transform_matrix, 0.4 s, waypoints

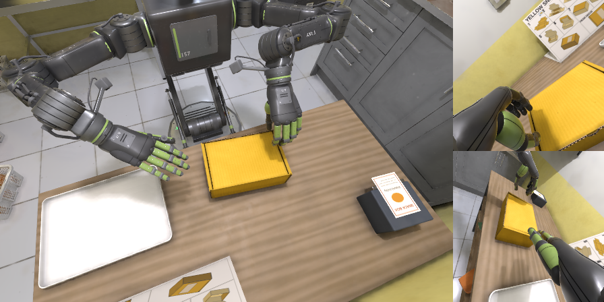R 502 -247 947, 3 4 -100, 55 83 5, 30, tips 56 104 75, 27 143 97, 4 153 102, -18 145 98, -40 124 85. L 549 89 958, 15 -1 -99, -98 13 -15, 40, tips 15 -19 125, 21 -75 126, 4 -74 126, -12 -75 122, -28 -75 109. Base. Camera 791 -144 1447, -43 17 -89, 35 94 1
right matrix: -0.834 0.550 0.032 0.502 0.551 0.833 0.043 -0.247 -0.003 0.054 -0.999 0.947; gripper: 0.030; thumb: 0.056 0.104 0.075; index: 0.027 0.143 0.097; middle: 0.004 0.153 0.102; ring: -0.018 0.145 0.098; little: -0.040 0.124 0.085
left matrix: -0.134 -0.979 0.153 0.549 -0.991 0.133 -0.014 0.089 -0.006 -0.154 -0.988 0.958; gripper: 0.040; thumb: 0.015 -0.019 0.125; index: 0.021 -0.075 0.126; middle: 0.004 -0.074 0.126; ring: -0.012 -0.075 0.122; little: -0.028 -0.075 0.109
base: 0.000 0.000 0.000

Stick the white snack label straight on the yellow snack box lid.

right matrix: -0.834 0.550 0.032 0.502 0.551 0.833 0.043 -0.247 -0.003 0.053 -0.999 0.947; thumb: 0.055 0.104 0.074; middle: 0.004 0.153 0.103; ring: -0.018 0.144 0.098; little: -0.041 0.125 0.084
left matrix: -0.115 -0.895 0.432 0.573 -0.993 0.108 -0.040 0.183 -0.011 -0.434 -0.901 0.964; gripper: 0.021; thumb: 0.016 -0.037 0.121; index: 0.021 -0.065 0.124; middle: 0.004 -0.067 0.124; ring: -0.013 -0.071 0.122; little: -0.028 -0.074 0.109
